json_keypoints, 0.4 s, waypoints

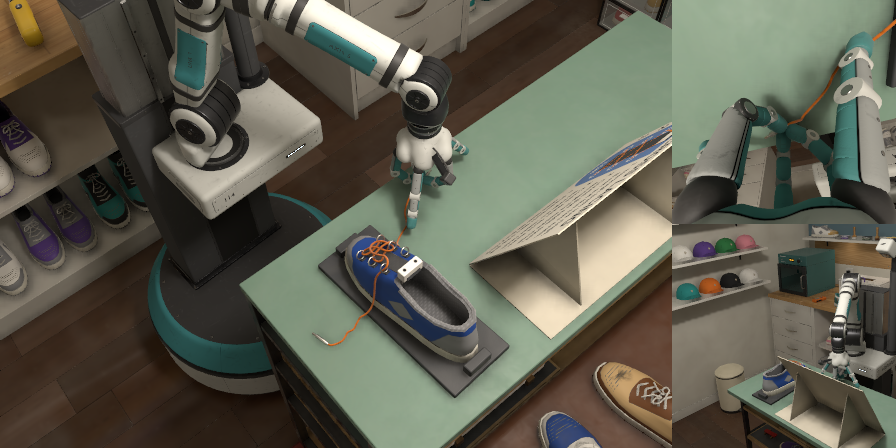R 488 203 30, 0 0 -100, -96 -26 0, 3, tips 0 -8 133, 98 -31 142, 6 7 133, -7 8 133, -102 -33 139. Base. Camera 1087 -420 1114, -48 33 -81, 66 75 -8
{"arm": {"points": [488.1, 203.4, 149.6, 498.7, 206.2, 29.6, 476.9, 200.3, 29.7], "thumb": [0.0, -7.7, 132.8], "index": [97.5, -31.2, 141.6], "middle": [6.3, 7.3, 133.0], "ring": [-6.8, 8.1, 133.2], "little": [-101.7, -32.9, 138.7]}, "base": [0.0, 0.0, 0.000]}

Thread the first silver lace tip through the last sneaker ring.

{"arm": {"points": [482.1, 193.6, 196.3, 507.0, 194.8, 78.5, 487.2, 194.5, 76.0], "thumb": [0.0, -4.2, 130.4], "index": [102.1, -32.6, 138.0], "middle": [2.5, 3.7, 129.7], "ring": [-3.6, 4.6, 129.9], "little": [-100.9, -32.5, 139.2]}, "base": [0.1, -0.1, 0.000]}
